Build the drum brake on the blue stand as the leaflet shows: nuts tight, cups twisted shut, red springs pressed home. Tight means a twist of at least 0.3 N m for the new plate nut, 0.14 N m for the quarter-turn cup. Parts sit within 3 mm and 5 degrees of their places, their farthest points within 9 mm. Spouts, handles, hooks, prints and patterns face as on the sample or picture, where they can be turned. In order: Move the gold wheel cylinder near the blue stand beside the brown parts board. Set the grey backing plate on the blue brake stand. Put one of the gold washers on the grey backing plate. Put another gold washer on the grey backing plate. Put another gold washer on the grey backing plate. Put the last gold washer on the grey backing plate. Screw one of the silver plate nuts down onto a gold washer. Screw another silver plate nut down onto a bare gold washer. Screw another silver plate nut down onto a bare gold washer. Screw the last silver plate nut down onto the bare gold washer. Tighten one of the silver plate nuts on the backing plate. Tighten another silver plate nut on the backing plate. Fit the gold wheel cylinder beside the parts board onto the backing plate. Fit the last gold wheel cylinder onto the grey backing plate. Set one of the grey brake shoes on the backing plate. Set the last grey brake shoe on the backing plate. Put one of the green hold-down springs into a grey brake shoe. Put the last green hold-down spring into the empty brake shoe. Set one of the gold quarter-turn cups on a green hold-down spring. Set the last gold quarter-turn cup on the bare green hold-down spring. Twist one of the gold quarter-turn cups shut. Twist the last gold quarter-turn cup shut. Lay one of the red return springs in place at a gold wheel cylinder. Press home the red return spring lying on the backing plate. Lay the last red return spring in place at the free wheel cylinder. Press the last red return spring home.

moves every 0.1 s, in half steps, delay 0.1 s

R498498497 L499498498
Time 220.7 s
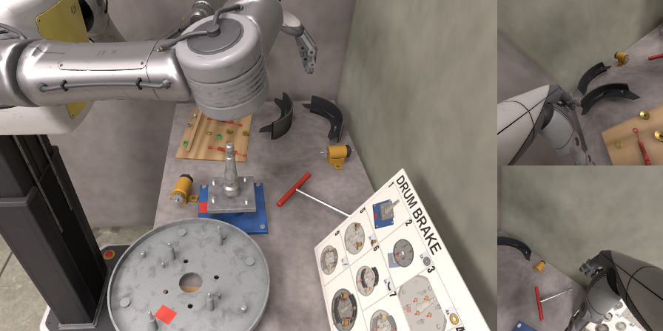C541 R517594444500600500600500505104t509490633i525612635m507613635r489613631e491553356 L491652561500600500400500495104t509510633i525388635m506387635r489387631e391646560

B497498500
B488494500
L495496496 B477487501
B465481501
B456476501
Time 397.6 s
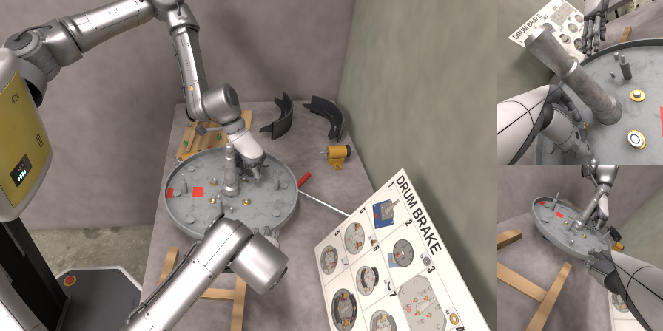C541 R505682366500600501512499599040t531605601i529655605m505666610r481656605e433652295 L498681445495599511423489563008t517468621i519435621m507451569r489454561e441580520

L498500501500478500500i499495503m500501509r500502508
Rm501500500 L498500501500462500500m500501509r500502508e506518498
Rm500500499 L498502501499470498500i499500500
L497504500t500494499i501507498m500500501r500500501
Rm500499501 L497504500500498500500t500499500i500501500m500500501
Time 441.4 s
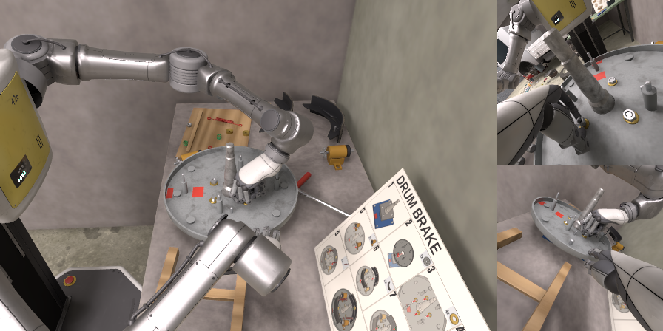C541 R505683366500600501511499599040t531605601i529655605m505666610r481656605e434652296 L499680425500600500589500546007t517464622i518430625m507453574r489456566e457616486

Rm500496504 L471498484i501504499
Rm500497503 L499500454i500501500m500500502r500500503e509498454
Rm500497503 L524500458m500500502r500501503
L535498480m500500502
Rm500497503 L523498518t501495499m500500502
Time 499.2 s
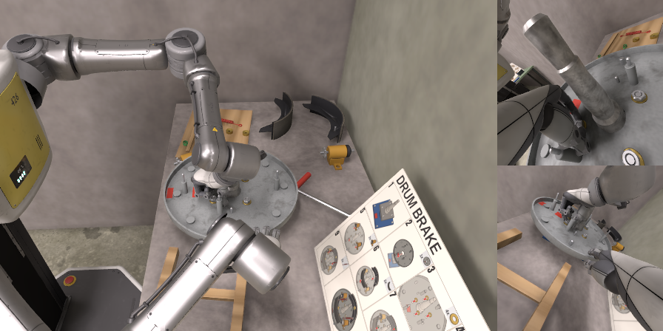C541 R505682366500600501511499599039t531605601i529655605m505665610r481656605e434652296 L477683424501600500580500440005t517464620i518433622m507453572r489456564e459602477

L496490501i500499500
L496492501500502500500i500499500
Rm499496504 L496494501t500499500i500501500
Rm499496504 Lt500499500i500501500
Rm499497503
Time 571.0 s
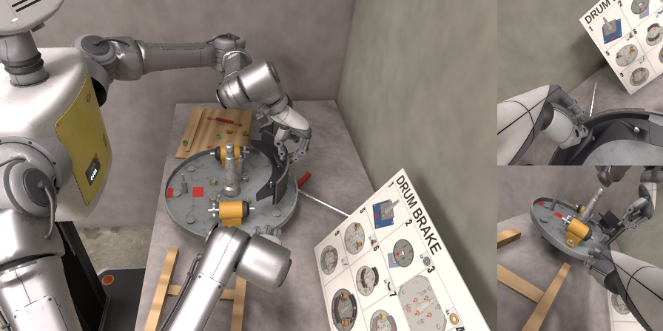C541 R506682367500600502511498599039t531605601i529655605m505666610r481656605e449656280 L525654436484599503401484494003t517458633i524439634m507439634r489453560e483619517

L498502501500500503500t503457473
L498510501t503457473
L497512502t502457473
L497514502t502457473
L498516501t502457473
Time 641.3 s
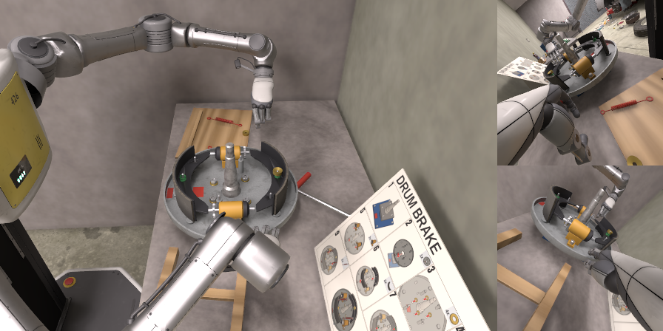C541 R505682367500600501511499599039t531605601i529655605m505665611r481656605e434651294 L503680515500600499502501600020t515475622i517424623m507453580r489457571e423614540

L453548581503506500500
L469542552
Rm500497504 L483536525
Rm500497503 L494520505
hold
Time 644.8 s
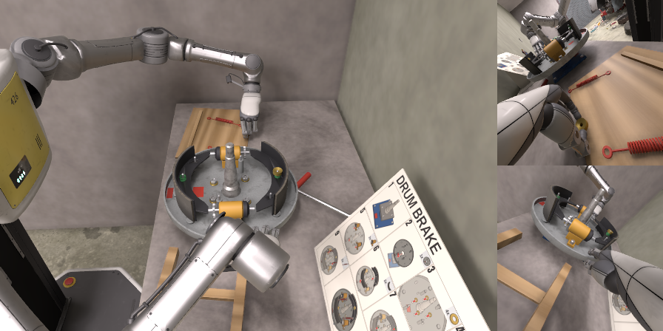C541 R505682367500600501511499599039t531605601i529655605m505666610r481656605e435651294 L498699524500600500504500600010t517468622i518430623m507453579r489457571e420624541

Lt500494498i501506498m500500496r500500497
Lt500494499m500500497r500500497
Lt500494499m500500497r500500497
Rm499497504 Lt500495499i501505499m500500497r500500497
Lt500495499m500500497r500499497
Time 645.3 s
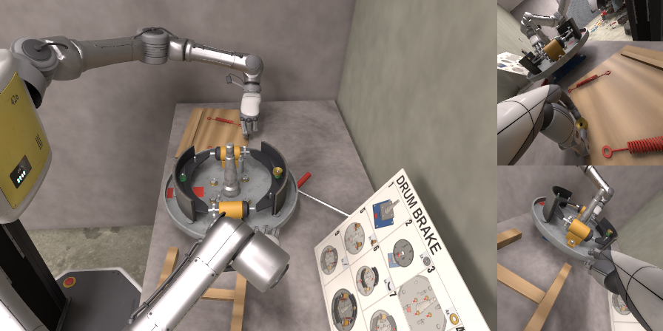C541 R505682367500600501511499599039t531605601i529655605m505666610r481656605e435651294 L498699524500600500504500600009t517467622i518430623m507453574r489457565e420624541

Rm499497503 L498498497
Rm499494506 L496482495t500495499m500500497r500499497e503486500
Rm499495505 L492462489
Rm499497503 L484444467t500494498m500499497r500499498
L473436438500498500500
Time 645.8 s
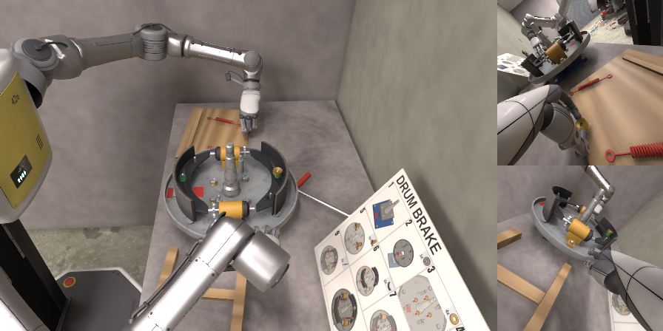C541 R505682367500600501511499599039t531605601i529655605m505665611r481656605e435651294 L496692519500600500504500600009t517467622i518430623m507452569r489455561e418619544

L462432417
L454432402500498500500t500495499i501506498m500499499r500499499e469456525
L452434396
L451436395498498501500
L452436394
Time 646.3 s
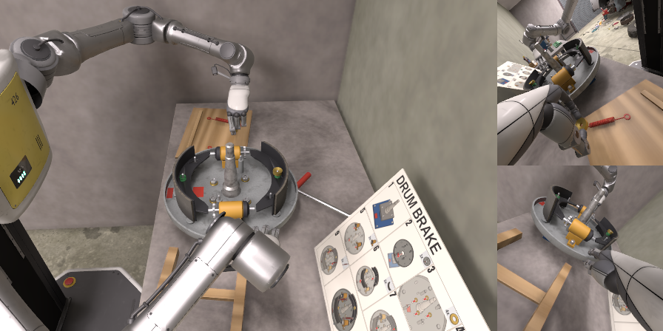C541 R505682367500600501511499599039t531605601i529655605m505666610r481656605e435651294 L485675495500600501503499600010t517467622i519430623m507451568r489454560e409609550

L451440392498498501500
L451442392497496500500e504472499
L450446390
L449450389
L448454387498498501500
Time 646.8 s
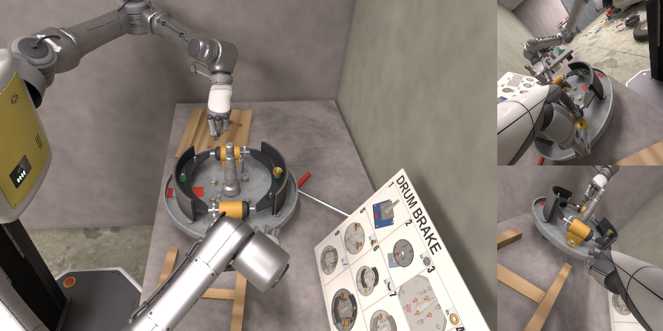C541 R505682367500600501511499599039t531605601i529655605m504666610r481656605e435651294 L472662467501600501501499600010t517467622i519430623m507451568r489454560e410602550

L449456386
L449460386498498501500e543492474
Re504500505 L448464384498498501500e551492465
L449466389497496500500e553492461
L457486410
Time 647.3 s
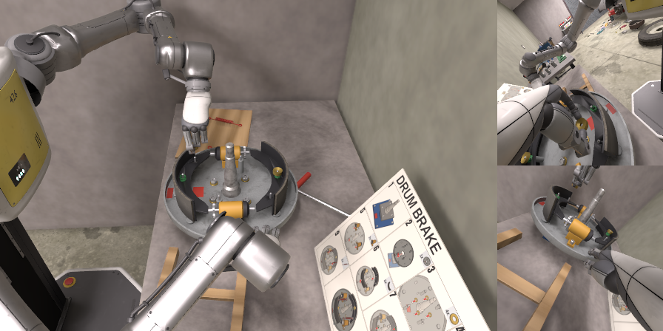C541 R505683367500600501511499599040t531605601i529655605m504666609r481656605e435651294 L460653438500600501498499600010t517467622i519430623m507451568r489454560e421599542

Rm500496505 L469502434
L481524464
L489530485
Rm500496504 L496522498
hold
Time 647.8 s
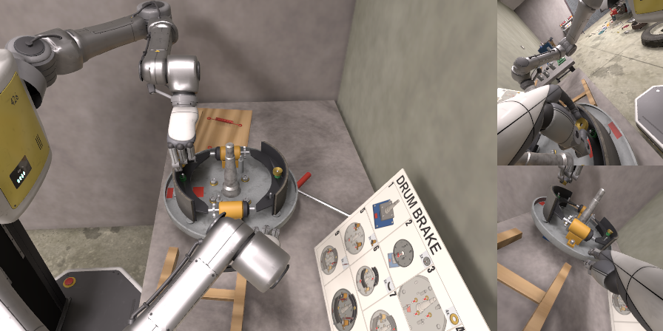C541 R505682367500600501511499599039t531605601i529655605m505666610r481656605e435651294 L457658431500600500498500600010t517467622i519430623m507451568r489454560e427604538

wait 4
Rm499496504
L498500501
L497500502
Rm499496505
Rm499495505
Rm499496505
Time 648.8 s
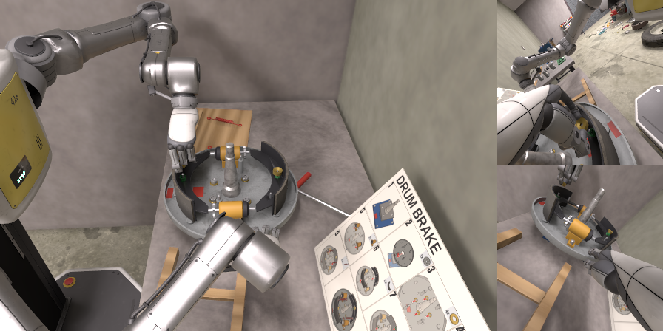C541 R505682367500600501511499599039t531605601i529655605m505665610r481656605e435651294 L456658432500600500498500600010t517467622i519430623m507451568r489454560e426604539

L500500500
Rm500496505 L500514500
L500528500
L499530498
L500524500
L497518500
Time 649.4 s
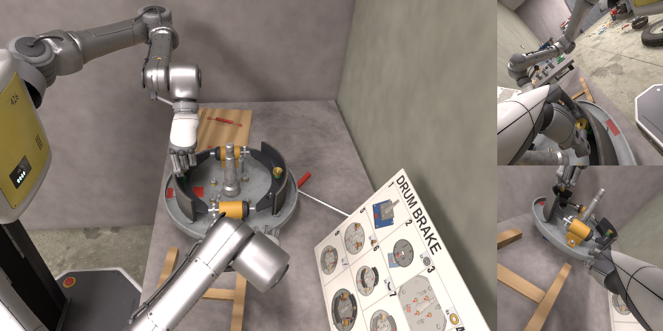C541 R505682367500600501511499599039t531605601i529655605m505666610r481656605e435651294 L457664432500600500498500600010t517467622i519430623m507451568r489454560e426608538

L497514500499500498500
L497514500
Rm499496504 L499514498
L499508498
hold
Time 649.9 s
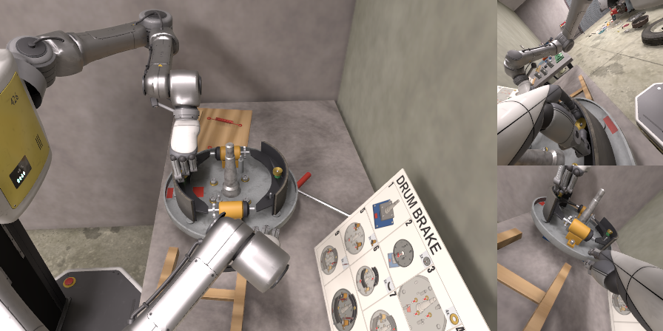C541 R505682367500600501511499599039t531605601i529655605m505666610r481656605e435651294 L457667432500600499498501600010t517467622i519431623m507451568r489454560e426610538

hold
Lt500497499i500503499
L498500501t500500499i500501500
Lt500501500i500499500
hold
Lt500501501i500499500
Lt500502500i500499500
Li500498500
hold
L497486500t500501500m500500501r500500501
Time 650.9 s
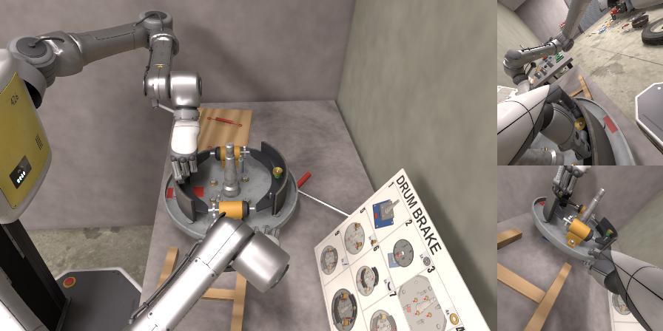C541 R505682367500600501511499599039t531605601i529655605m505666610r481656605e435651294 L457667432500600499498501600015t516470622i518427623m507451568r489454560e426610538

L497466500500498500500t500501500i500501500m500501505r500502504
L497444500500488500500m500501506r500502505
L497426500500474500500i499500500m500500506r500502507
L496438501501472502500m500500506r500501506
L496476501501482502500m500501505r500501505
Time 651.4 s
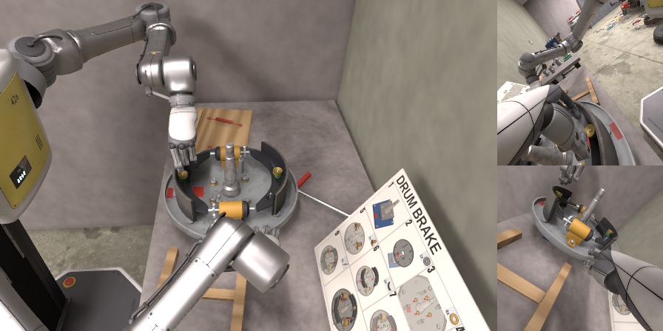C541 R505682367500600501511499599039t531605601i529655605m504665610r481656605e435651294 L457654432500600500484500599015t516471622i518427623m507452576r489456568e425603540

L498504501500492500500m500501504
Rm500496504 L500508500
Lr500500501
Lm500500501
Rm500496505
Lt500501501i500499502
Lt498507506i498490508
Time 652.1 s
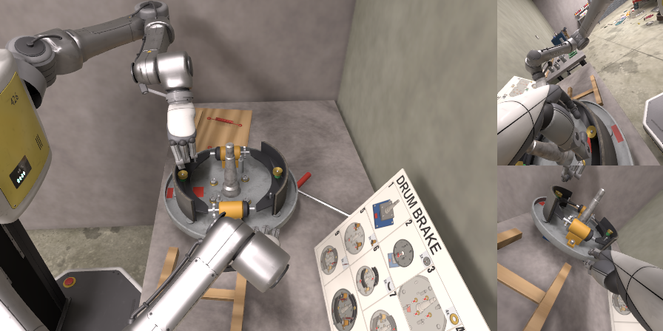C541 R505682367500600501511499599039t531605601i529655605m505666610r481656605e435651294 L457655432500600500480500598016t516472623i517426625m507453580r489457571e424604540

Lt496520512i498476512
Lt494532510i499471509
Lt495529504i501477503
Li501486498
Rm499496504 Lt499508498
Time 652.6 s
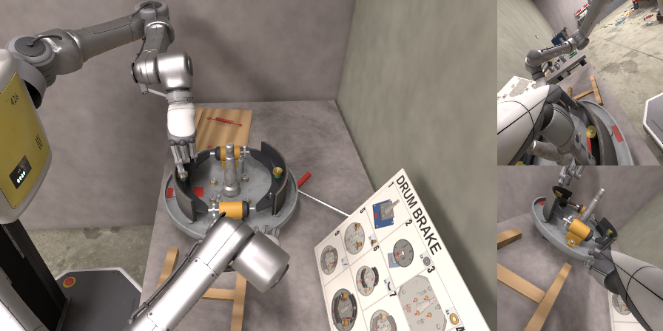C541 R505682367500600501511499599039t531605601i529655605m505666610r481656605e435651294 L457655432500600500480500598069t509508634i516392636m507453580r489457571e424604540

hold
hold
L497498500500498500500t501495501i500501500
L497498500500496500500t501493501i500502500
L497500500500496500500t501494500
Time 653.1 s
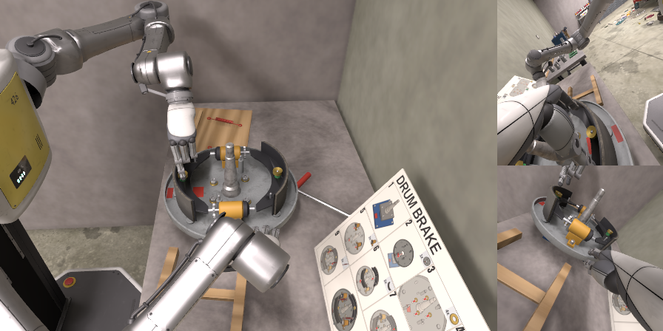C541 R505682367500600501511499599039t531605601i529655605m505666610r481656605e435651294 L457655432500600500479501598064t509505634i516397637m507453580r489457571e424604540

L497500500500496500500t501496500
L499498498500496500500t501496500
L500498500500494500500t501495500i500495498
L498498501500494500500t501495500i500491498
L496500501500494500500t501495500
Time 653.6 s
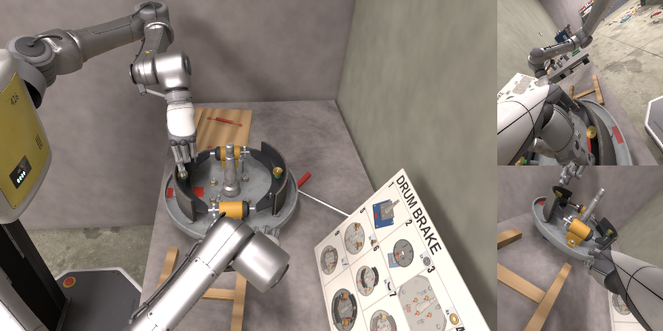C541 R505682367500600501511499599039t531605601i529655605m505666610r481656605e435651294 L457655432500600500474500597056t511497634i516395636m507453580r489457571e424604540

L497500500500492500500t501495500
L497500500500492500500t501495500
L497498500500492500500t501495500
L497498500500492500500t501495500
L497498500502492499500t501496500
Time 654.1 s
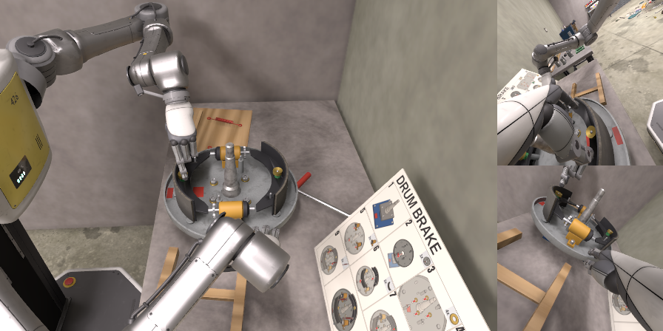C541 R505682367500600501511499599039t531605601i529655605m505666610r481656605e435651294 L456655432500600499468500595051t512489634i516391635m507453580r489457571e424605541

L497500500502492499500t501496500
L498500497500492500500t501496500e504554492
L497502500500492500500e501608487
L498504501500494500500t500497500e499626478
L498504501500496500500e498606474
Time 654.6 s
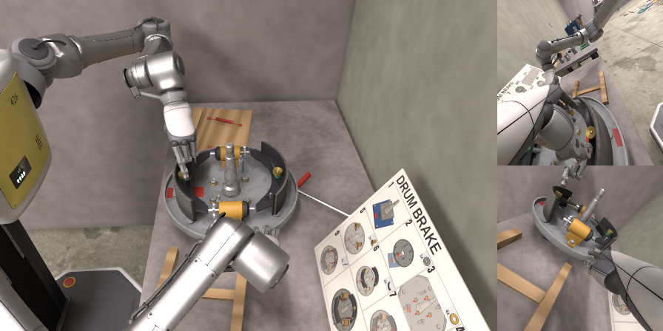C541 R505682367500600501511499599039t531605601i529655605m505666610r481656605e435651294 L456655432500600500462500592046t513484634i516391635m507453580r489457571e423622539

L498504501500496500500t500498500e498572480
L497504500t500498500e498546487
L497506500e499524491
L497506500
L498506501t500499500
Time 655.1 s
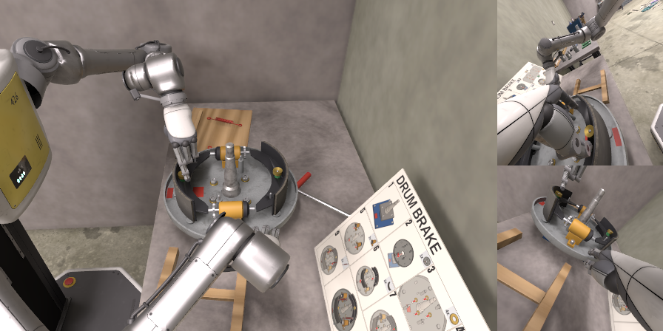C541 R505682367500600501511499599039t531605601i529655605m505666610r481656605e435651294 L456657432500600500460500592044t513482634i516391635m507453580r489457571e423633536

L497504500t500499500
Rm500496505 L499504498t500499500
Lt500499500
L498502501
Rm500496504 L498502501t500499500
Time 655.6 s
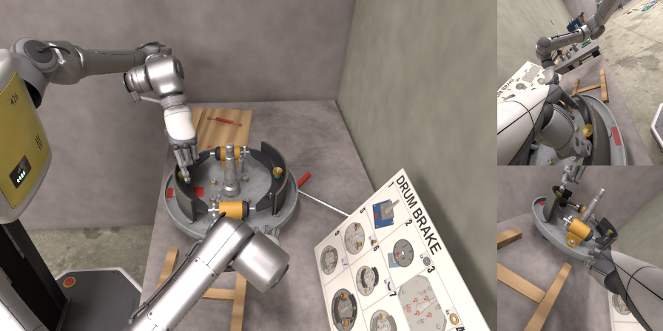C541 R505682367500600501511499599039t531605601i529655605m505666610r481656605e435651294 L456658432500600500460500592043t513481634i516391635m507453580r489457571e422634536

Rm500497504 Lt499500500i500502501
Lt500496500i500507502m500500497r500500497
Rm499497503 Lt500501500i500501500m500499500r500499500
Rm499493507 Lt500499500i500502499m500500501r500500501
Rm499496503 Li500499499
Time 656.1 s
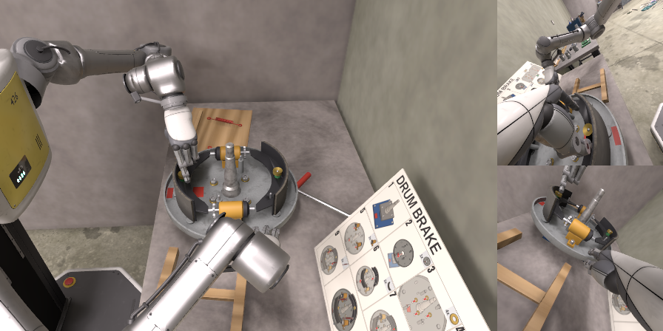C541 R505682367501600501511499599039t531605601i529655605m505665612r481656605e435651294 L456658432500600500460500592039t513480634i516397637m507453580r489456571e422634536

hold
Rm499499500 Li500495498
hold
Rm500499500
Rm500499499 Li500491497
Lt500501500i500494499m500500499r500500499
Rm499498499 Lt500497499i500499500m500500497r500500497
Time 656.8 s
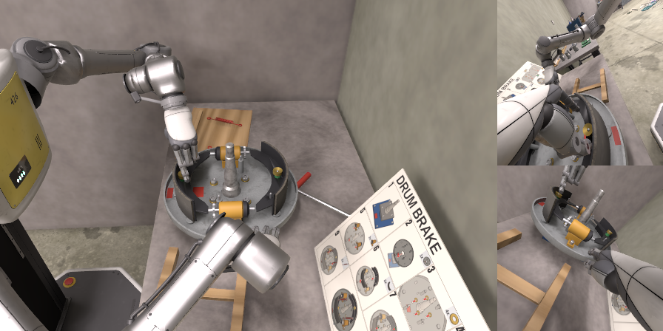C541 R505683367500600501511499599039t531605601i529655605m505666609r481656605e434651294 L456658432500600500460500592039t514480634i517396637m507453580r489457571e422634536

Rm499497501 Lt500495499i500504501m500500496r500500497
Rm499500499 Lt500504500i500497499m500500501r500500501
Rm500502497 Lt500503501i500498499
Rm500498504 Lt500501501
Rm500499503 Lt500500501
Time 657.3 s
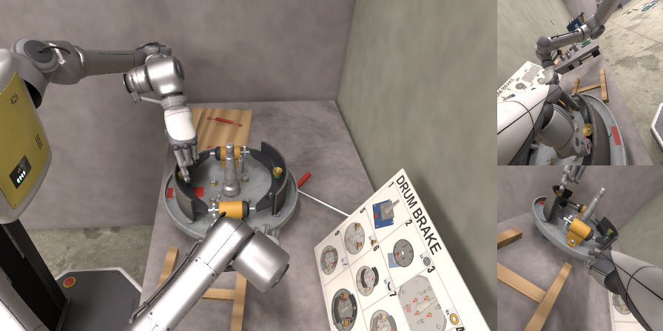C541 R505683367500600500511500599040t531605601i529655605m504667606r481656605e435651294 L456658432500600500460500592039t513481634i517398637m507453580r489457571e422634536

Rm500498504 Li500496498
Lt500500499
Rm500499502 L497500500t500500499i500491498
Rm500498503 L499506498i500490498
L499512498
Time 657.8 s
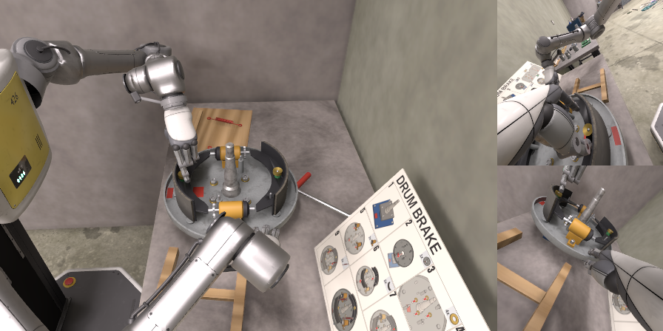C541 R505682367500600501511499599040t531605601i529655605m504666609r481656605e435651294 L456659432500600500460500592042t514480633i517391635m507453580r489457571e422634536

L500520500
Rm500498503 L498528501t500500501
L497536500i500507502
Rm501498502 L497544500498502501500t500484498i500524504m500500498r500500498
Rm501499502 L496546501496518501500t503466491i502543501m500500496r500500497
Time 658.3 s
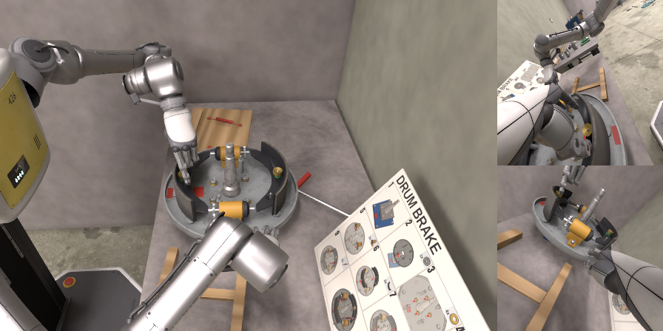C541 R505682367500600501511499599040t531605601i529655605m504666610r481656605e435651294 L456659432500600503461497592038t514481633i517400637m507453580r489457571e424634534

Rm501499501 L496546501493538500500t505453484i504552493r500500497
Rm502498502 L499544498491558501500t504455484i503537490m500500497r500500497
Rm501497503 L503530498491570501500t506456481i505534477m500500497r500500497
Rm500497503 L499524508496574501500t503472489i504527481m500500497r500500497e515494489
Rm499496504 L498522511497574500500t504480492i503518489m500500497r500499497e526500474
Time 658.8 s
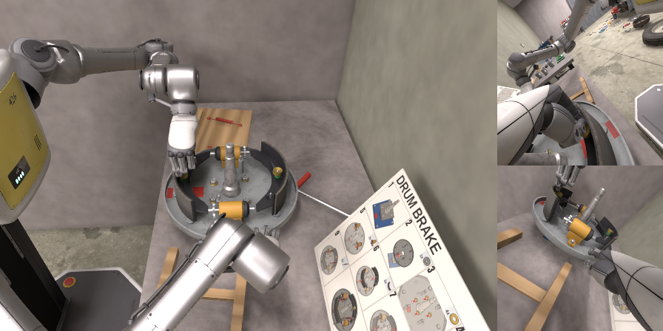C541 R505683367500600501511499599040t531605601i529655605m506667609r481656605e435651294 L456663431500600499515501599000t521441626i518435633m507453573r489457565e426631534

Rm499496504 L497516507500568500500t502490495i502514494m500500497r500499497
L497516502503558500500t500499499i500508497m500500497r500499497
Rm499496504 L496510501t499507503i498499501m500500497r500499497
Rm498496505 L497502502503504500500t497514505i498490503m500500497r500499497
L497492502503474500500t497516506i498487504m500499497r500499498
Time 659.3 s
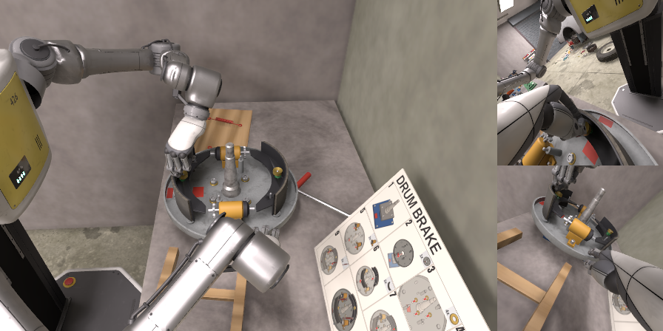C541 R505683367500600501511499599039t531605601i529655605m506666609r481656605e435651294 L457663432499600499542501591000t519451629i518433634m507453568r489455560e431629529

L498484501502448499500t498511504m500499500r500499500
L497484500502420499500t502490496i501508497m500500503r500500503
Rm498496504 L496490498502402499500t506469484i505533486
Rm498496504 L494502499499406498500t508461476i507541478m500500501r500500501
L496512498499424498500t496525506i498491504m500500510r500502509e473544507
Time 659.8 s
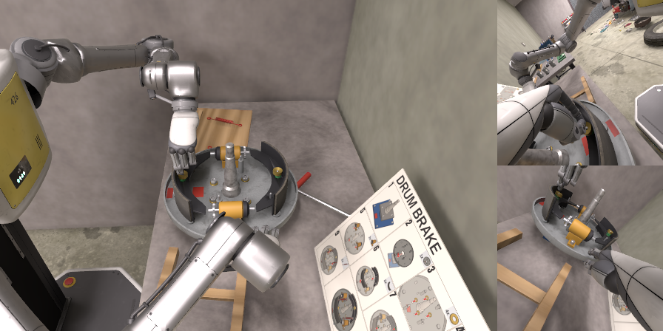C541 R505682367500600501511499599039t531605601i529655605m505665610r481656605e435651294 L456661432499600500479499598000t520443626i519436632m507453571r489454563e423630536

Rm498497504 L496520498499456498500t495525507
L496520498t496520506i498493504
L496518501500514500500t498512502i499494501
Rm498497503 L496520501501538502500t497516503i500499500
L497518502500558500500t497516504
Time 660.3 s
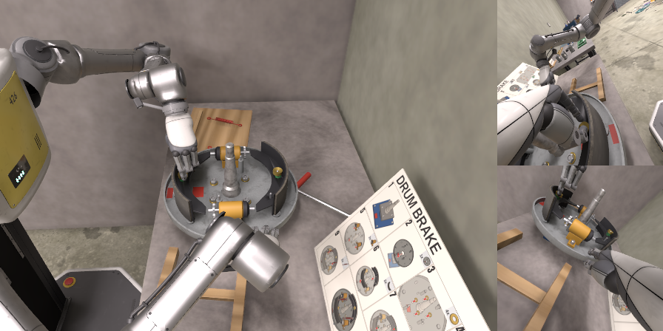C541 R505682367500600501511499599039t531605601i529655605m504666610r481656605e435651294 L456663431500600500472500596001t518458629i516427636m507453580r489457571e422633536

L498516504500570500500t497514505i500501500
Rm499496504 L498516504500576500500t498513505
L498516504501576502500t498511505
L498516504498568501500
L498514504498556501500
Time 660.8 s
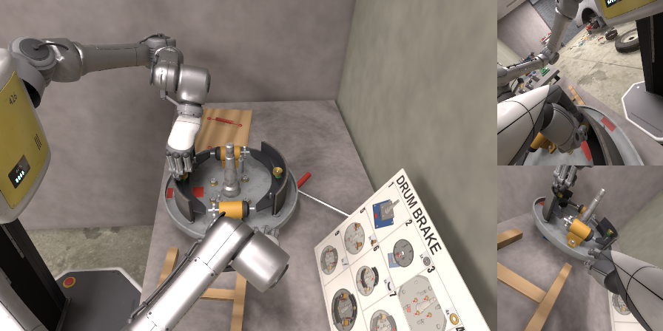C541 R505682367500600501511499599039t531605601i529655605m505666610r481656605e435651294 L456663432500600500533500594000t518457629i516429636m507453580r489457571e430626532

L497510502t498510505
L496502501501506502500i500499500
L497494502503476500500t498509505
L497486502502450499500t498507504i500499500
Rm498496505 L498484504500420497500t499505503
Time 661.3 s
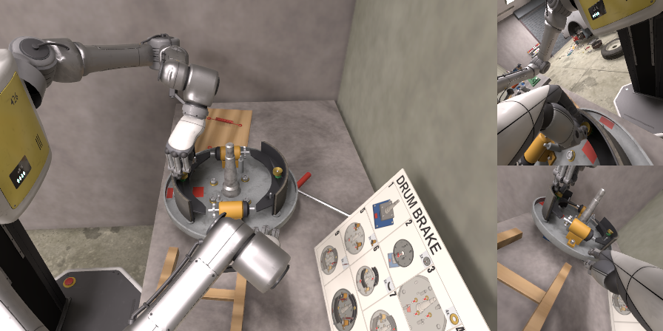C541 R505682367500600501511499599039t531605601i529655605m505666610r481656605e435651294 L457662432500600501528499596005t516462634i516429636m507453580r489457571e430625532

L497490502499402498500t500498500i500504499e454518539
L496502498497408500500t502479492i504523492m500500498r500500498
L496514498497426500500t500499500i500502500m499500500r500500501
L496520498499456498500t499503502i499498502r500500501
L496520498i499497503m500500501r500500501
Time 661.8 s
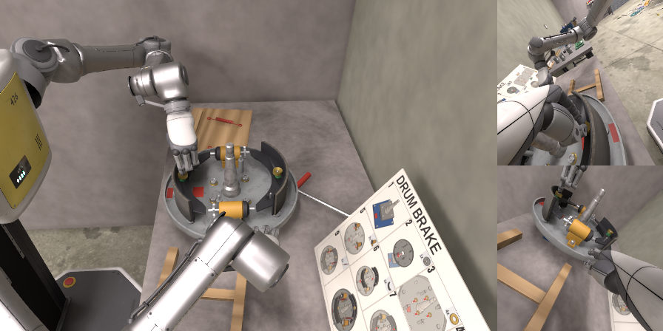C541 R505682367500600501511499599039t531605601i529655605m505666610r481656605e435651294 L456662432500600499462500592000t518455633i518439634m506453580r489457572e422631537

Rm499497503 L494522499500514500500i500500502
L494522499501538502500t500492497i501509497m500500499r500500499
Rm499497503 L496524501501558502500t503476489i505524488m500500496r500500497
L494524502501570502500t503475488i505525487r500500497
L494520505502578503500t501483493i503517493m500500497r500500497
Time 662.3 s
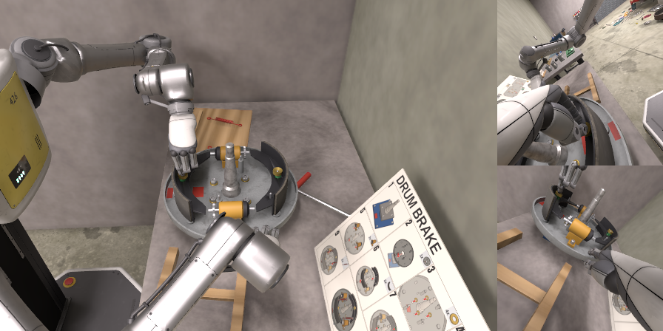C541 R505682367500600501511499599039t531605601i529655605m505666609r481656605e435651294 L457662431501600499495501600000t518453632i518444633m507452577r489456569e424626537

L492520506504578502500t501486494i503514494m500500497r500500497
L492520506503570500500t501488495i502512495m500500497r500500497
Rm498496505 L492520506501558502500t500491496i501510496m500500497r500500497
Rm498495505 L492520506501536502500t500492497i501509497m500500497r500499497
L492518506501516502500t500491497m500500497r500499497
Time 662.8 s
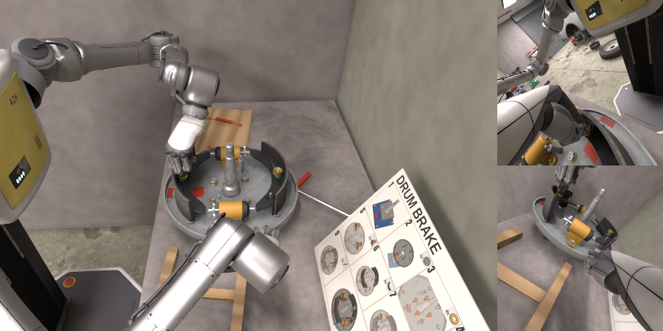C541 R505683367500600501511499599040t531605601i529655605m505666609r481656605e435651294 L457663431501600499546501589000t518454632i518444633m507452573r489456564e432624530

Lt501488496i502511496m500500497r500499497
Lt501488496m500500497
Lt501490496i502510496m500499497r500499498
Rm499495505 L493512507504498502500t500491497i501509497
L495504506504490502500t500492497i501508497r500499499
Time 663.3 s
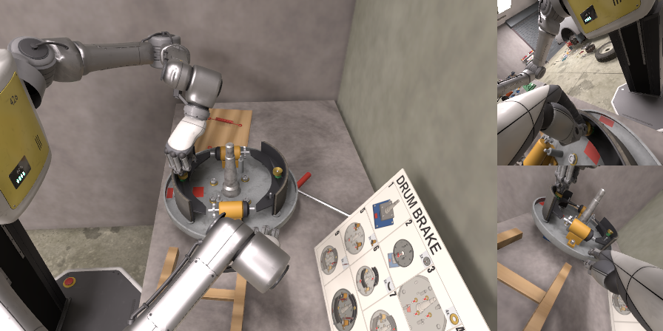C541 R505682367500600501511499599039t531605601i529655605m504666610r481656605e435651294 L457662431500600499546501589000t518454632i518443634m507451568r489454561e433623530

Rm499495506 L495494506501470502500t500496498i501505498m500501502r500500502
Rm499494506 L495482504500450500500t499504500i500498500m500502507r500501506
Rm498495506 L495476504500426500500t498510502i499493501m500500507r500503508
L497480500500410500500i499492502m500500504r500502508e461502535
L497488500499410498500t499507501i499494501m500500502e466518525
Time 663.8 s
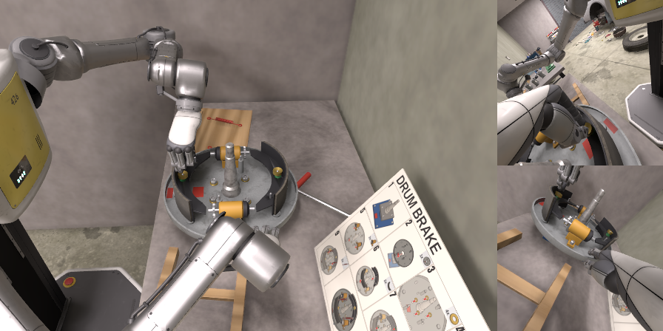C541 R505682367500600501511499599039t531605601i529655605m504665611r481656605e435651294 L456659432499600501497499600001t517462634i517437635m507452575r489457569e426622537

L499494498499420498500t500499500i500500501m500501505
Rm499496504 L499496498499450498500t500498500i500503500
L499498498499478498500t501489497i501511496m500500502r500500499
Rm499497504 Lt500499500i500503499m500500501r500500501
Lt500499500i500502500r500500501
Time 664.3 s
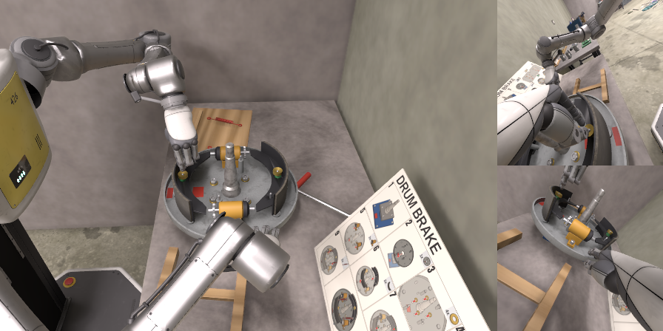C541 R505682367500600501511499599039t531605601i529655605m505666611r481656605e435651294 L457658432500600500459500591000t517458633i518441634m507453580r489457571e423625538

L497500500500502500500t501488496i502512496m500500498r500499499
Rm499497503 Lt503474488i505526487m500500496r500500497
Rm499498502 Lt499503501i499496501m500500501r500500501
Rm499497503 Lt500502501i500498501m500500501r500500499
Rm499497502 Lm500500499r500499498
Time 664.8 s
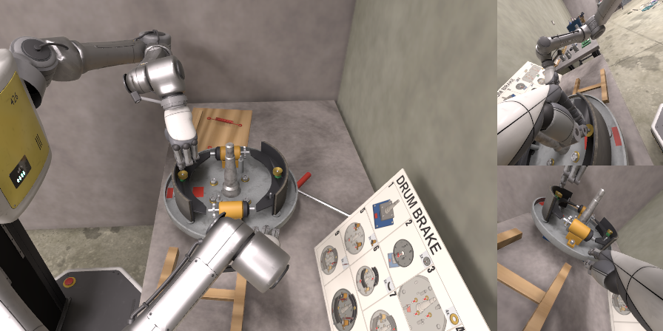C541 R505682367500600501511499599039t531605601i529655605m505666610r481656605e435651294 L456658432500600500460500592000t517457633i518442634m507453579r489457570e423625538

Rm499497503 Lt499503501i499497501m500500501r500500501
Rm499496503
Rm499496504 Lt500502501
hold
Rm499497504
hold
L497506500
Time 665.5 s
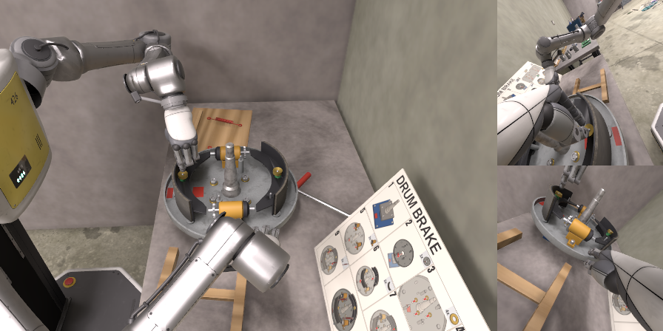C541 R505682367500600501511499599039t531605601i529655605m505666610r481656605e435651294 L456658432500600500460500592000t517460635i517439635m507453580r489457571e423625538

L497514500
Rm499496504 L497520500
L497522500
L497522500
Rm499496505 L494522499500502500500
